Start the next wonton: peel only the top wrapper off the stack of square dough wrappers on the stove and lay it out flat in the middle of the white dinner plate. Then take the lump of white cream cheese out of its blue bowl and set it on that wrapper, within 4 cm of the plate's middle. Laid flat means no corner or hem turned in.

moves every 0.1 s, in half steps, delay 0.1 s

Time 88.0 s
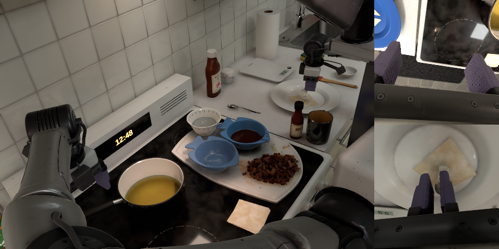C535 R606676542501600504460504408013e668616489 L437624366500600500561500579094e467574290

hold
hold
hold
hold
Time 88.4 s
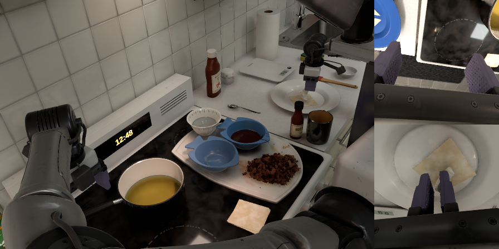C535 R606676542501600504460504408013e668616489 L437624366500600500561500579094e467574290

hold
hold
hold
hold
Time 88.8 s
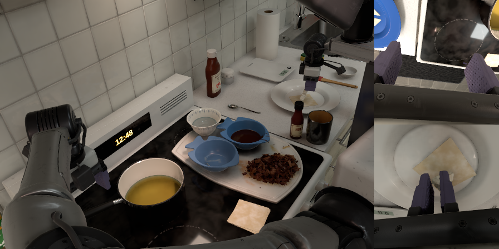C535 R606676542501600504460504408013e668616489 L437624366500600500561500579094e467574290

hold
hold
hold
hold
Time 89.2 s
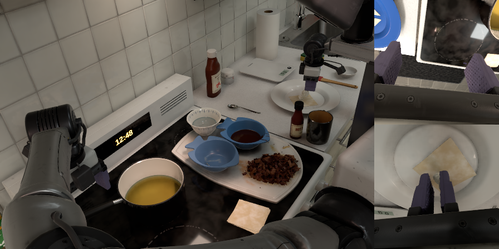C535 R606676542501600504460504408013e668616489 L437624366500600500561500579094e467574290

hold
hold
hold
hold
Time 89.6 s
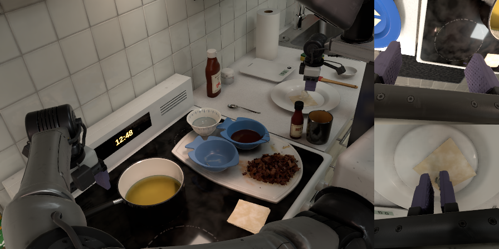C535 R606676542501600504460504408013e668616489 L437624366500600500561500579094e467574290

hold
hold
hold
hold
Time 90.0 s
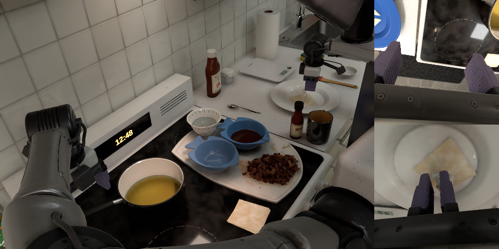C535 R606676542501600504460504408013e668616489 L437624366500600500561500579094e467574290

hold
hold
hold
hold
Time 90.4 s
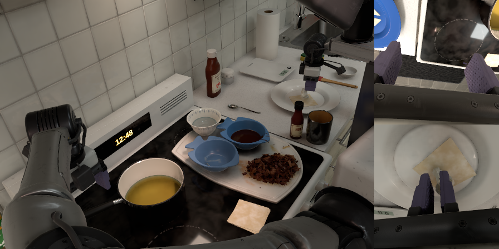C535 R606676542501600504460504408013e668616489 L437624366500600500561500579094e467574290

hold
hold
hold
hold
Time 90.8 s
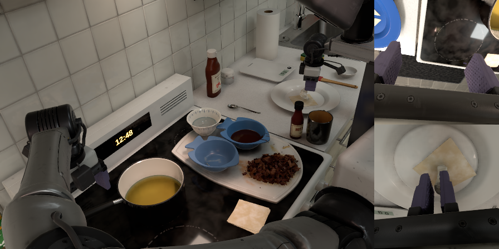C535 R606676542501600504460504408013e668616489 L437624366500600500561500579094e467574290

hold
hold
hold
hold
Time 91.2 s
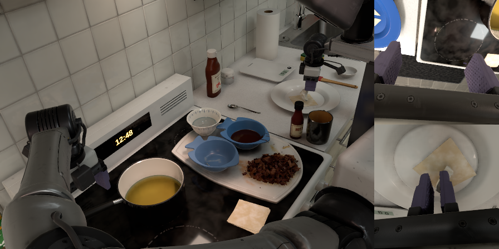C535 R606676542501600504460504408013e668616489 L437624366500600500561500579094e467574290

hold
hold
hold
hold
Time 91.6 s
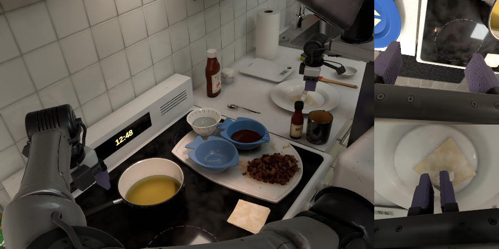C535 R606676542501600504460504408013e668616489 L437624366500600500561500579094e467574290

hold
hold
hold
hold
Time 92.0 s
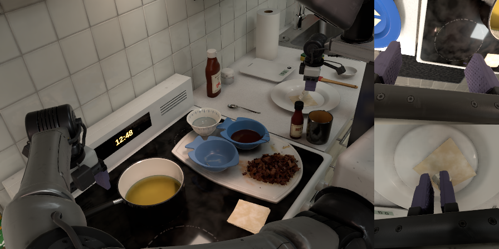C535 R606676542501600504460504408013e668616489 L437624366500600500561500579094e467574290

hold
hold
hold
hold
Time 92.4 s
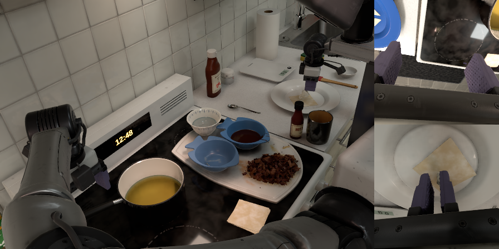C535 R606676542501600504460504408013e668616489 L437624366500600500561500579094e467574290

hold
hold
hold
hold
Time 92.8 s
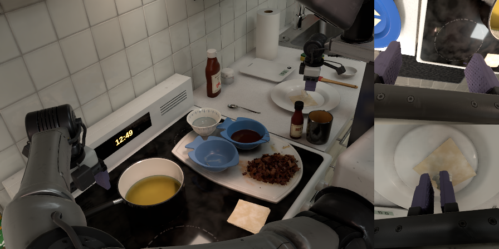C535 R606676542501600504460504408013e668616489 L437624366500600500561500579094e467574290

hold
hold
hold
hold
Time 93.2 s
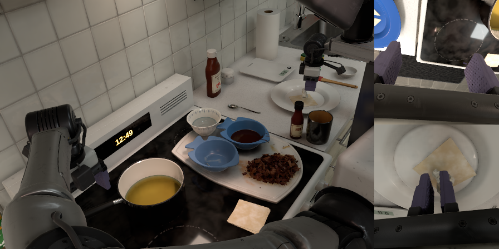C535 R606676542501600504460504408013e668616489 L437624366500600500561500579094e467574290

hold
hold
hold
R506498502
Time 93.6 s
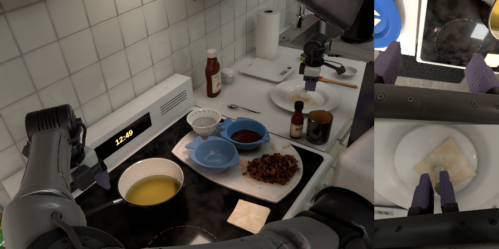C535 R606676542501600504460504408013e668616489 L437624366500600500561500579094e467574290

R511498502
R519498504
R522500503
R525500505
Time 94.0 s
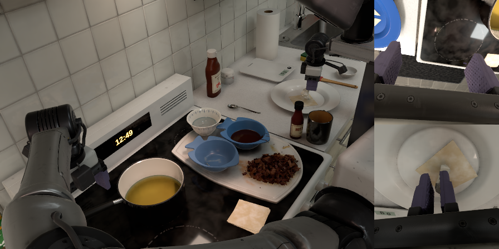C535 R609675543501600504460504408013e670616488 L437624366500600500561500579094e467574290

R523498506
R519498504
R515498503
hold
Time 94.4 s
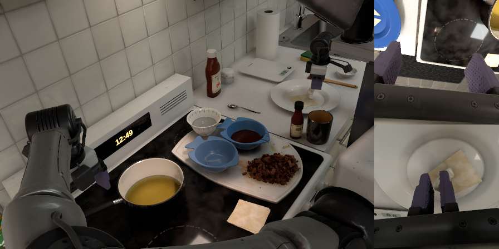C535 R613675544501600504460504408013e672616487 L437624366500600500561500579094e467574290

R502500501
hold
hold
hold
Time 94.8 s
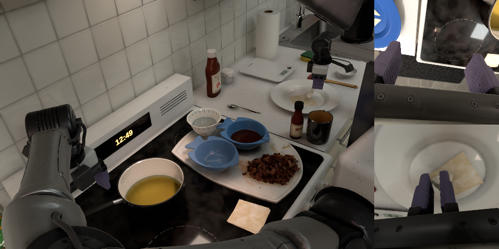C535 R614675544501600504460504408013e672616487 L437624366500600500561500579094e467574290

hold
hold
hold
hold
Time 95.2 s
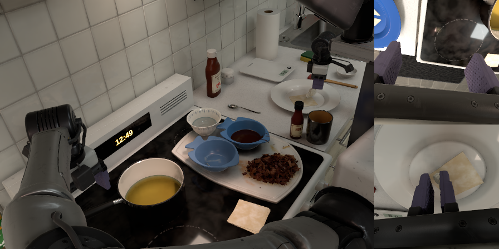C535 R614675544501600504460504408013e672616487 L437624366500600500561500579094e467574290

hold
hold
hold
hold
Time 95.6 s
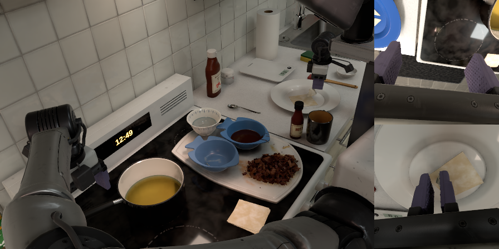C535 R614675544501600504460504408013e672616487 L437624366500600500561500579094e467574290

hold
hold
hold
hold
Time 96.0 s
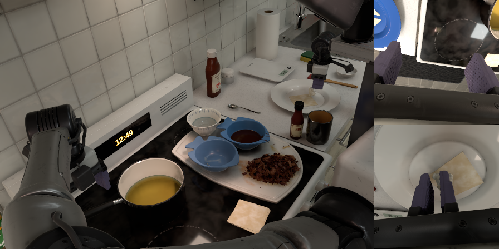C535 R614675544501600504460504408013e672616487 L437624366500600500561500579094e467574290

hold
hold
hold
hold
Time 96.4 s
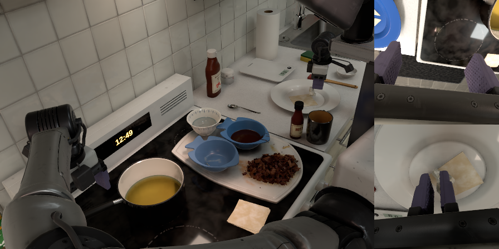C535 R614675544501600504460504408013e672616487 L437624366500600500561500579094e467574290

hold
hold
hold
hold
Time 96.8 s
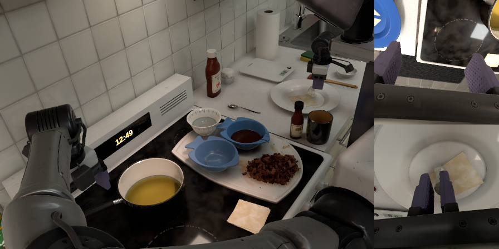C535 R614675544501600504460504408013e672616487 L437624366500600500561500579094e467574290

hold
hold
hold
hold
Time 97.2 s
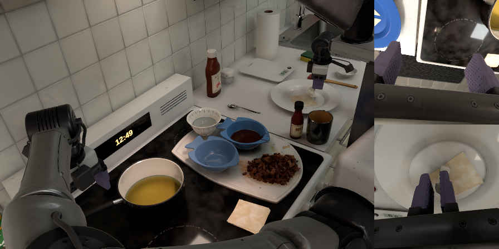C535 R614675544501600504460504408013e672616487 L437624366500600500561500579094e467574290

hold
hold
hold
hold
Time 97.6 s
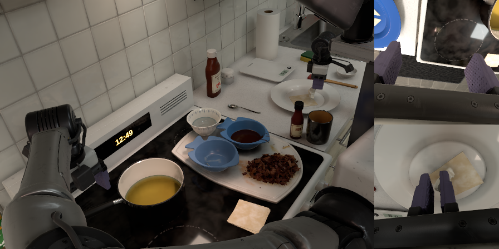C535 R614675544501600504460504408013e672616487 L437624366500600500561500579094e467574290

hold
hold
hold
hold
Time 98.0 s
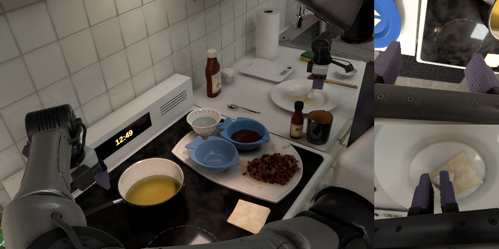C535 R614675544501600504460504408013e672616487 L437624366500600500561500579094e467574290

hold
hold
hold
hold
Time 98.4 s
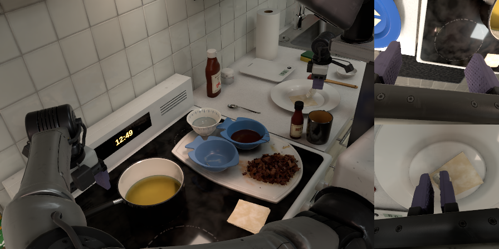C535 R614675544501600504460504408013e672616487 L437624366500600500561500579094e467574290

hold
hold
hold
hold
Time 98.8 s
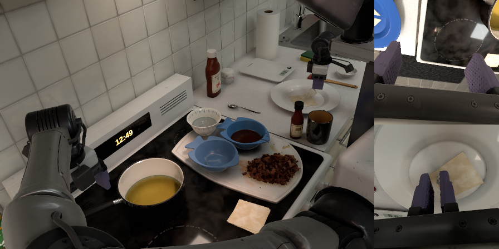C535 R614675544501600504460504408013e672616487 L437624366500600500561500579094e467574290

hold
hold
hold
hold
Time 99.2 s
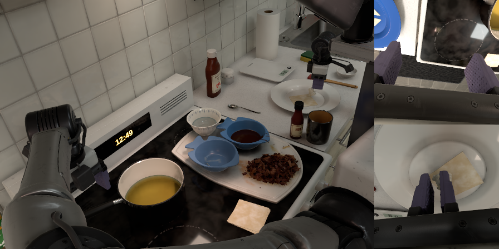C535 R614675544501600504460504408013e672616487 L437624366500600500561500579094e467574290

hold
hold
hold
hold
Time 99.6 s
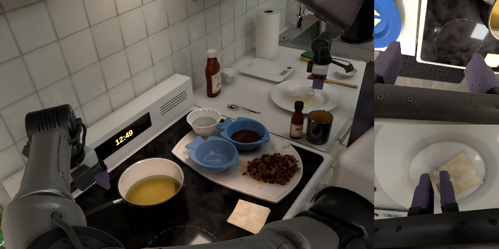C535 R614675544501600504460504408013e672616487 L437624366500600500561500579094e467574290

hold
hold
hold
hold
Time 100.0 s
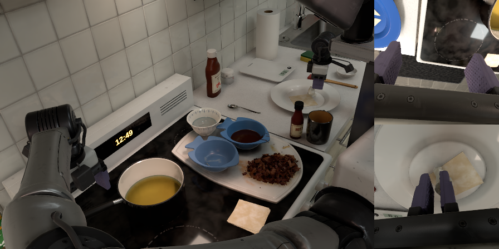C535 R614675544501600504460504408013e672616487 L437624366500600500561500579094e467574290

hold
hold
hold
hold
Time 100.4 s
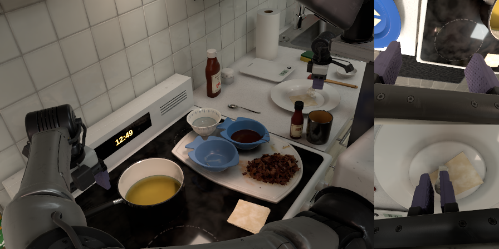C535 R614675544501600504460504408013e672616487 L437624366500600500561500579094e467574290

hold
hold
hold
hold
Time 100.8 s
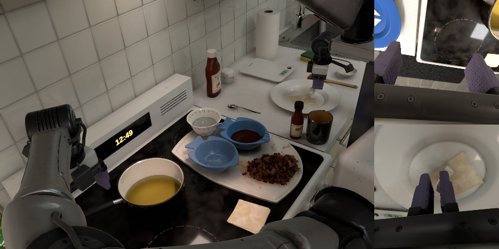C535 R614675544501600504460504408013e672616487 L437624366500600500561500579094e467574290

hold
hold
hold
hold
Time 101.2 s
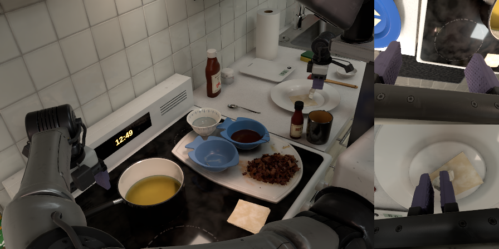C535 R614675544501600504460504408013e672616487 L437624366500600500561500579094e467574290

hold
hold
hold
hold
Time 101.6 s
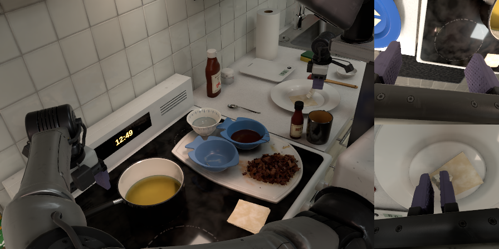C535 R614675544501600504460504408013e672616487 L437624366500600500561500579094e467574290

hold
hold
hold
hold
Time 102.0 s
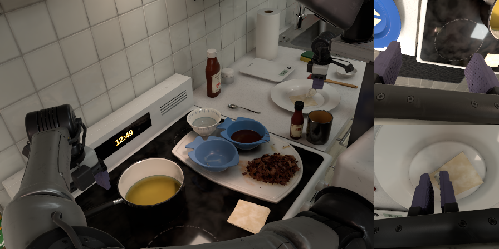C535 R614675544501600504460504408013e672616487 L437624366500600500561500579094e467574290

hold
hold
hold
hold
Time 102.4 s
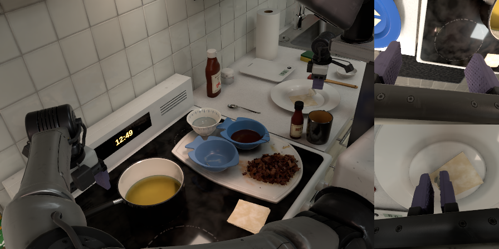C535 R614675544501600504460504408013e672616487 L437624366500600500561500579094e467574290

hold
hold
hold
hold
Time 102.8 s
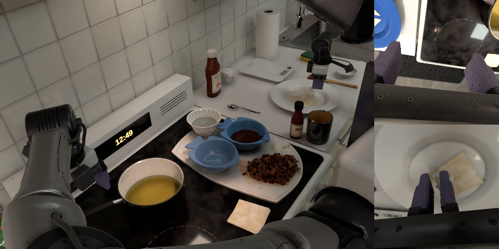C535 R614675544501600504460504408013e672616487 L437624366500600500561500579094e467574290

hold
R503506499
R504510501
R500510500
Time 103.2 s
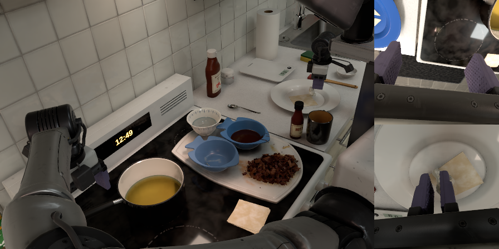C535 R614676544501600504460504408013e672616487 L437624366500600500561500579094e467574290

R496506499
R493504500
R493504500
hold
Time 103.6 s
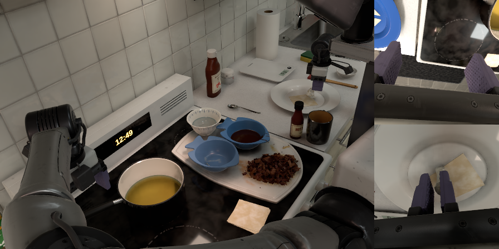C535 R613677544501600504460504408013e672617487 L437624366500600500561500579094e467574290

hold
hold
hold
hold
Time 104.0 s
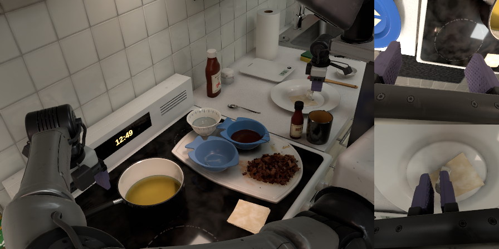C535 R613677544501600504460504408013e671617487 L437624366500600500561500579094e467574290

hold
hold
hold
hold
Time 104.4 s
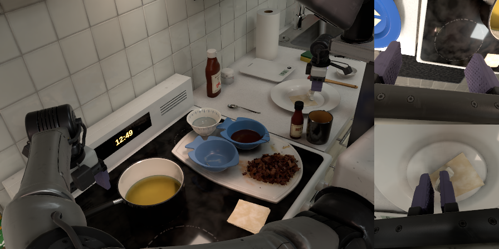C535 R613677544501600504460504408013e671617487 L437624366500600500561500579094e467574290

hold
hold
hold
hold
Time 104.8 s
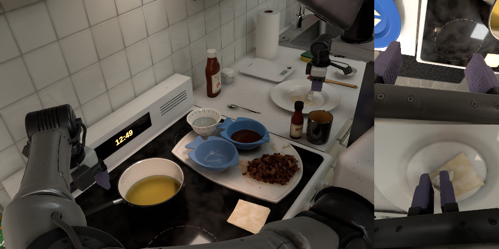C535 R613677544501600504460504408013e671617487 L437624366500600500561500579094e467574290

hold
hold
hold
hold
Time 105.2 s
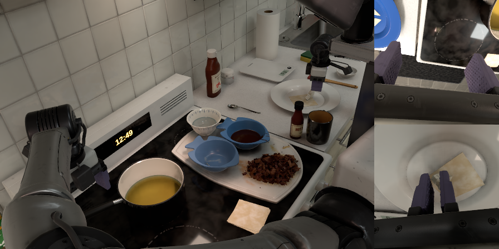C535 R613677544501600504460504408013e671617487 L437624366500600500561500579094e467574290

hold
hold
hold
hold
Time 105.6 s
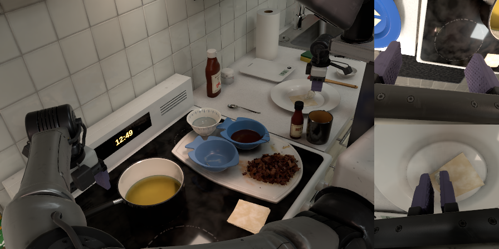C535 R613677544501600504460504408013e671617487 L437624366500600500561500579094e467574290

hold
hold
hold
hold
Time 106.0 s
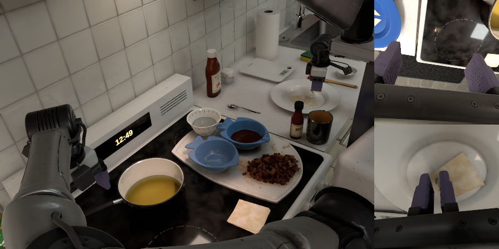C535 R613677544501600504460504408013e671617487 L437624366500600500561500579094e467574290

hold
hold
hold
hold
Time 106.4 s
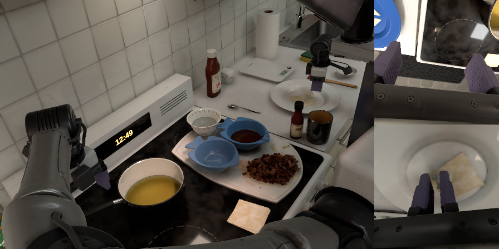C535 R613677544501600504460504408013e671617487 L437624366500600500561500579094e467574290

hold
hold
hold
hold
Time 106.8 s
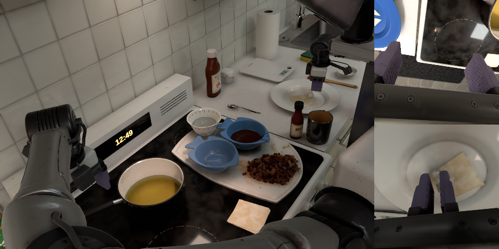C535 R613677544501600504460504408013e671617487 L437624366500600500561500579094e467574290

hold
hold
hold
hold
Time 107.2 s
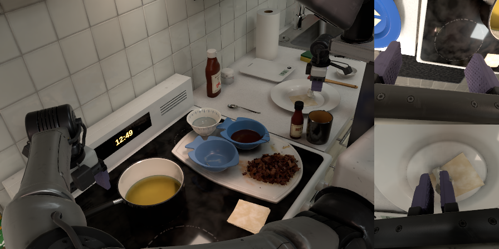C535 R613677544501600504460504408013e671617487 L437624366500600500561500579094e467574290

hold
hold
hold
hold
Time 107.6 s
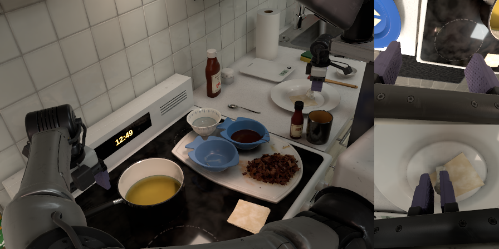C535 R613677544501600504460504408013e671617487 L437624366500600500561500579094e467574290

hold
hold
hold
hold
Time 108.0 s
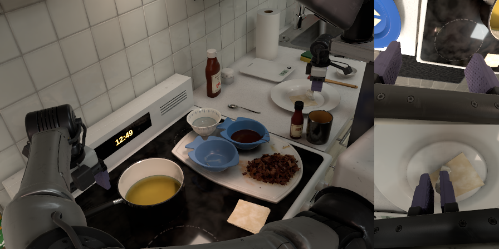C535 R613677544501600504460504408013e671617487 L437624366500600500561500579094e467574290

hold
hold
hold
hold
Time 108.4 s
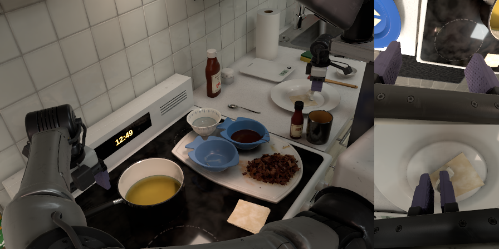C535 R613677544501600504460504408013e671617487 L437624366500600500561500579094e467574290

hold
hold
hold
hold
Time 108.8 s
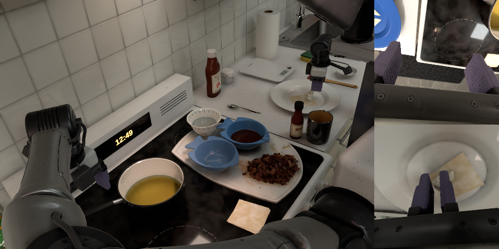C535 R613677544501600504460504408013e671617487 L437624366500600500561500579094e467574290

hold
hold
hold
hold
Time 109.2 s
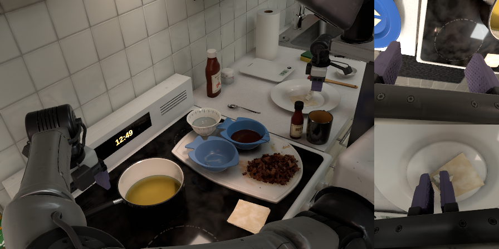C535 R613677544501600504460504408013e671617487 L437624366500600500561500579094e467574290

hold
hold
hold
hold
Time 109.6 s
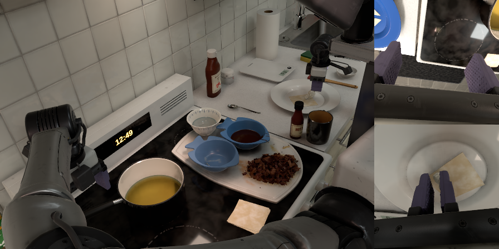C535 R613677544501600504460504408013e671617487 L437624366500600500561500579094e467574290

hold
hold
hold
hold
